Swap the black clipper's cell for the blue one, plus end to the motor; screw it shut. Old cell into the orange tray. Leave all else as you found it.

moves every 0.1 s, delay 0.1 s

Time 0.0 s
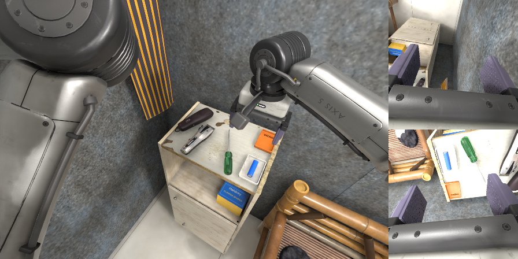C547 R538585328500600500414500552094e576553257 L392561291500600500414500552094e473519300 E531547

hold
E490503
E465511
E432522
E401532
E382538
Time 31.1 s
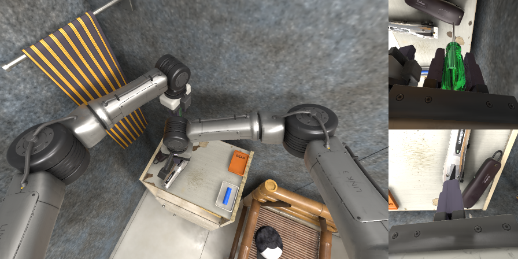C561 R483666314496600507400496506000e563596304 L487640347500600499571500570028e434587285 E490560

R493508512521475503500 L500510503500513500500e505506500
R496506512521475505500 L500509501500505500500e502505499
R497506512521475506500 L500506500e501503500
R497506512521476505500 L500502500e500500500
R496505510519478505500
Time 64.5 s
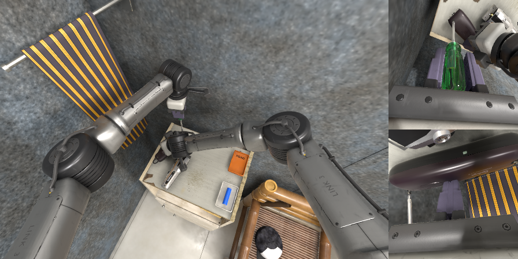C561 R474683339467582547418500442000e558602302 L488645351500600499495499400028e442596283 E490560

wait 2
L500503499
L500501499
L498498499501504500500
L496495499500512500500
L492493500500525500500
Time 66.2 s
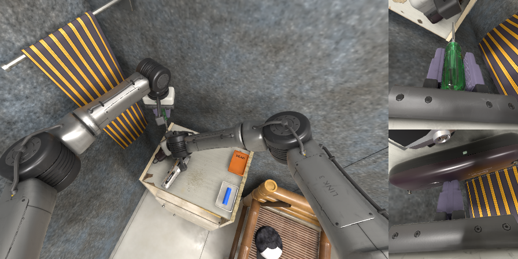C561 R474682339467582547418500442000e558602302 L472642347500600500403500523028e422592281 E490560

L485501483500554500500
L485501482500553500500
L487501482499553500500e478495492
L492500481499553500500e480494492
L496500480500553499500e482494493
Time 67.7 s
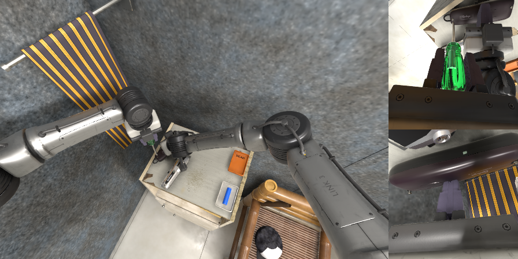C561 R474682339467582547418500442000e558602302 L463644323501600500594500535028e400588272 E490560

hold
L500500499500501500500
hold
hold
L500502500
L499504500
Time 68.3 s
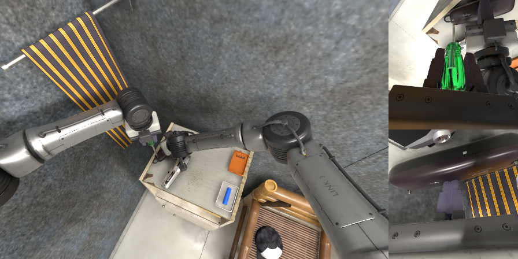C561 R474682339467582547418500442000e558602302 L463644323500600500595500530028e400588271 E490560

L499506500
L499508499
L500508499
L500507499
L500505500
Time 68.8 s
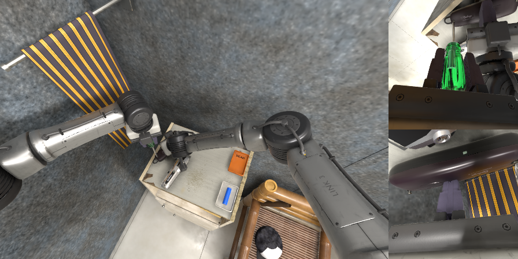C561 R474682339467582547418500442000e558602302 L463648323500600500595500530028e400590271 E490560

L500505500
hold
hold
hold
L500505499501496500500
L500505499500489500500
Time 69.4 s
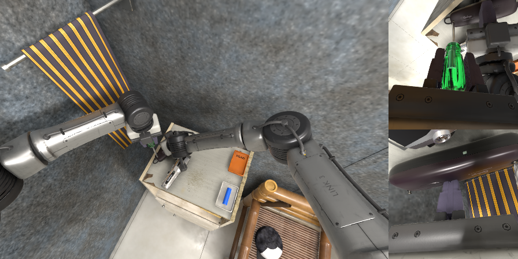C561 R474682339467582547418500442000e558602302 L463648323500600499595500531028e401590271 E490560

L500505499500470500500
L501505499500451501500
L501505499500441501500e501508498
L501505499500439501500e501507498
L500505499500438500500e501509498
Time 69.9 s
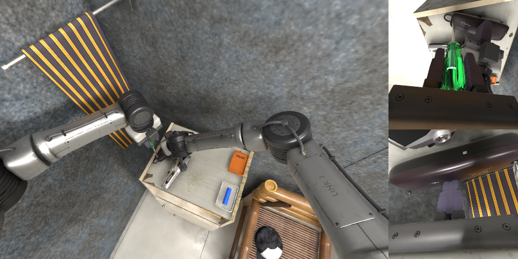C561 R474683339467582547418500442000e558602302 L463648323500600499541501591028e401593271 E490560

L501505499500438501500e501509498
L501505499500438501500e501511497
L500505499500438501500e501511497
L500505499500439500500e501511497
L500506500500439500500e501510497
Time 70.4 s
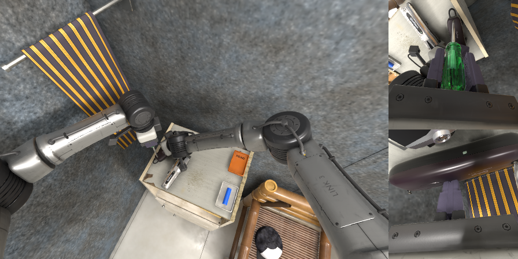C561 R474682339467582547418500442000e558602302 L464648323500600499446501584028e402597270 E490560

L500506499500438500500
L500506499500438500500
L499506499500439500500
L499506499500438500500
L499506499500438500500e502512496
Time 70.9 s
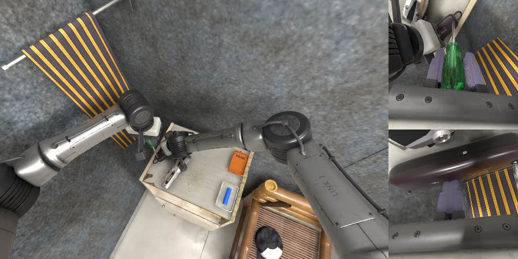C561 R474682339467582547418500442000e558602302 L463648324500600499401500490028e403602268 E490560

L500506499500438501500
L500506498500439500500
L499506498501438500500
L499506498501438500500e502514494
L500506498500442500500
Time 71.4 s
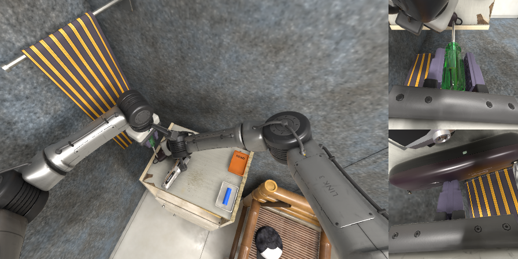C561 R474682339467582547418500442000e558602302 L463648324500600499465499406028e404608267 E490560

L500506499500463500500
L500506499501485500500
L500506499501497500500
hold
L500505499
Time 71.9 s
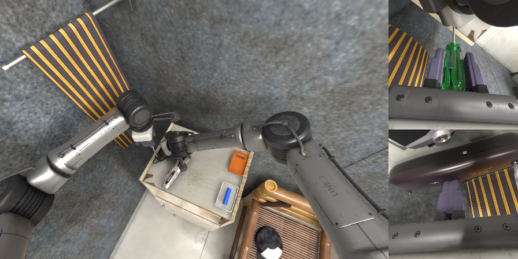C561 R474683339467582547418500442000e558602302 L463648324501600499508499400028e405610266 E490560

L500503499
L500500499501504500500
L500500499501523500500
L501500500501543500500
L501500500500554500500e496486505
L501499500500556500500
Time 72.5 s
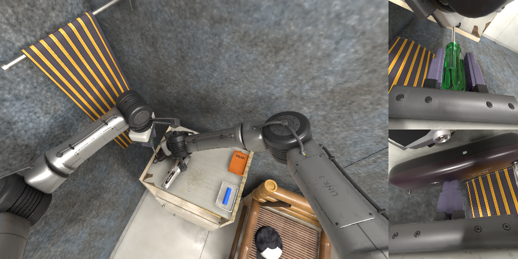C561 R474682339467582547418500442000e558602302 L463648323500600500458500409028e404607267 E490560

L501499500500557500500
L501500500500557500500
L501501499500557499500
L500500499500556499500e496487503
L501500499500556500500
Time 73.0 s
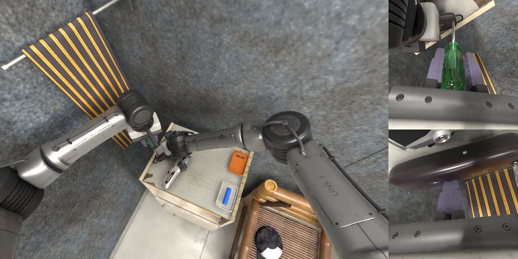C561 R474682339467582547418500442000e558602302 L463647324500600500401500490028e402601269 E490560

L501500499500557500500
L501500499500557500500
L500500499500557500500
L501500499500556500500
L500500499500557500500e498490502
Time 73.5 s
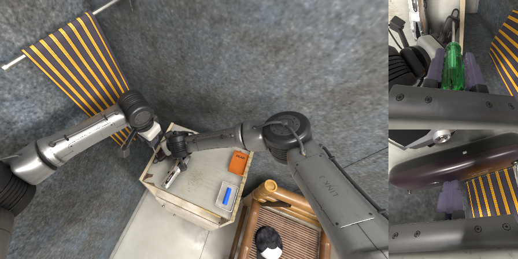C561 R474682339467582547418500442000e558602302 L463647323500600500432500573028e402597270 E490560

L500500498500557500500
L500500498500557500500
L500500499500557500500
L499500499500556500500
L499500499500556500500e499492502
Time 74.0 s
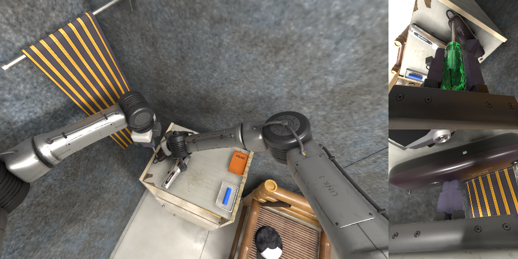C561 R474682339467582547418500442000e558602302 L463647323500600500528500596028e401593271 E490560

L499500499500557500500
L499500499500557500500
L499501499500553500500
L500503499500534500500e500495501
L500505500
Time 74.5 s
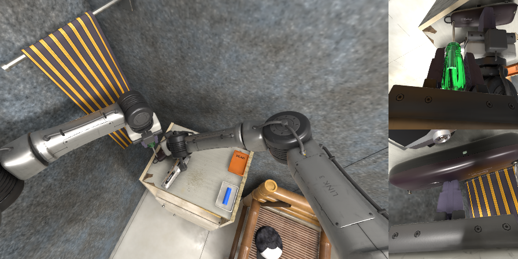C561 R474682339467582547418500442000e558602302 L463648323500600500595500531028e400590271 E490560

L500505500500498500500
L500505499500489500500
L500505499500470500500
L500505499500450501500
L501505499500439501500
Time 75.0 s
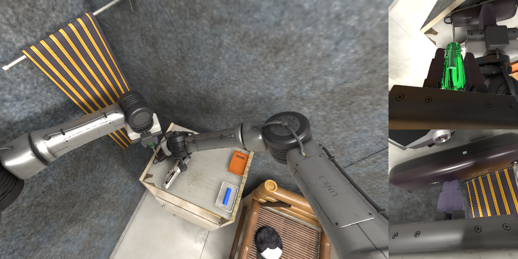C561 R474683339467582547418500442000e558602302 L463648323501600499585500553028e401592271 E490560

L501505499500437501500e501509498
L500505499500437501500e500507498
L500505499500437501500e501509498
L500505499500438501500e501511497
L500505499500438501500e502512497
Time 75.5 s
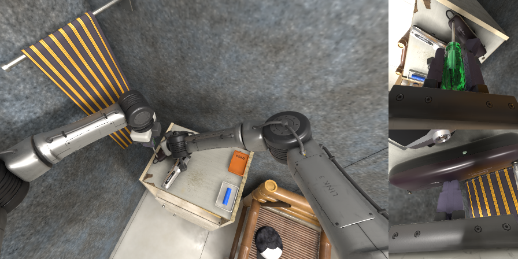C561 R474682339467582547418500442000e558602302 L463648323500600499490501599028e401595270 E490560

L500505500500437501500e502511497
L500505500500437501500e502511497
L499505500500437501500e502511497
L499505499500437500500e501512496
L499505499500437500500e501512496
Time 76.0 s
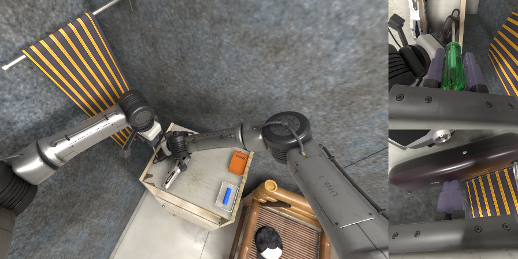C561 R474683339467582547418500442000e558602302 L463648324500600499406500535028e402600269 E490560

L499505499500437501500e502513496
L499505499500437501500e503514496
L499505499500437501500e502513495
L499505498500437500500e502514495
L499505498500437501500e503515494
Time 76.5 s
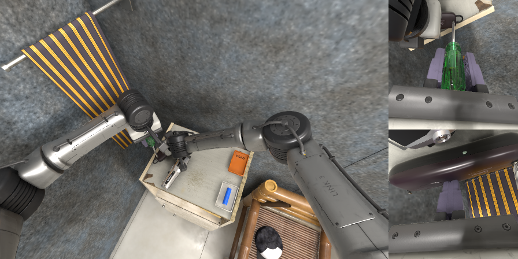C561 R474682339467582547418500442000e558602302 L463647324500600499427499432028e403605267 E490560

L499505498500437501500e504516494
L499505498500441501500e504514495
L499505498500461500500
hold
L500505499
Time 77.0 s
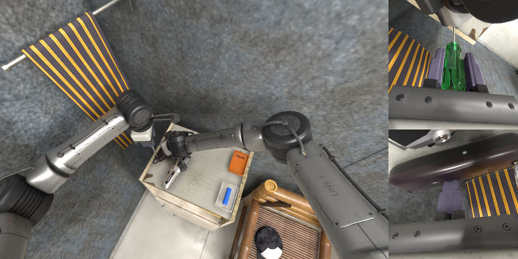C561 R474682339467582547418500442000e558602302 L463647323501600499507499400028e405610266 E490560

hold
hold
L500502499501499501500
L500500499501503501500
L500500499501522500500
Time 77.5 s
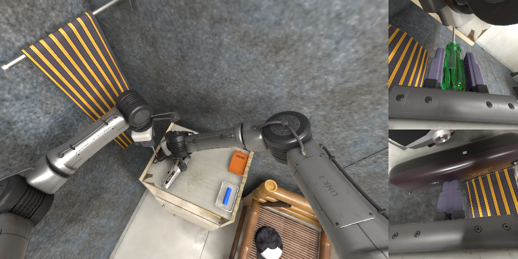C561 R474682339467582547418500442000e558602302 L463647323500600500506499400028e405610266 E490560

L500500500500543500500
L501500500500554500500
L501499500500556500500e497486505
L501499500500556500500
L501500500500556500500
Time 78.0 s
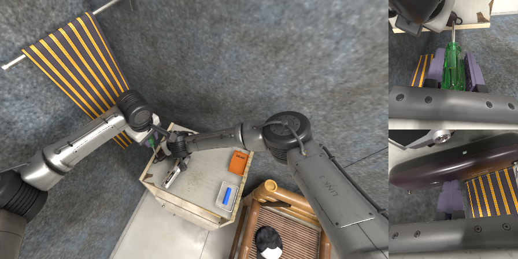C561 R474682339467582547418500442000e558602302 L463647324500600500419500442028e403605268 E490560

L501501499500557500500
L501500499500557499500e497488503
L501500499500557499500
L501500499500557500500
L501500499500557500500
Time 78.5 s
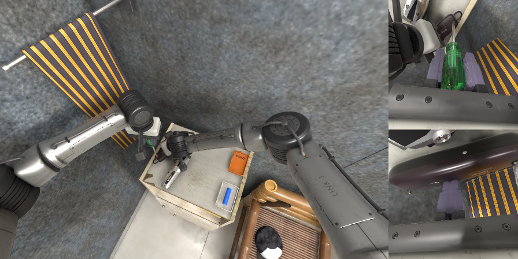C561 R474683339467582547418500442000e558602302 L463648323500600500405500530028e402600269 E490560

L501500499500557500500
L500500499500556500500e498490503
L500500498500556500500
L500500498500557500500
L500500498500557500500
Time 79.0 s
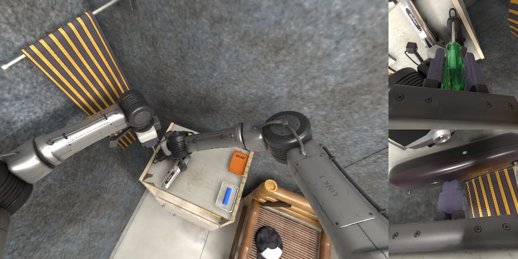C561 R474682339467582547418500442000e558602302 L464647323500600500477500597028e401595270 E490560

L499500499500557500500e499491502
L499500499500557500500
L499500499500556500500
L499500499500556500500
L499500499500557500500e499491502
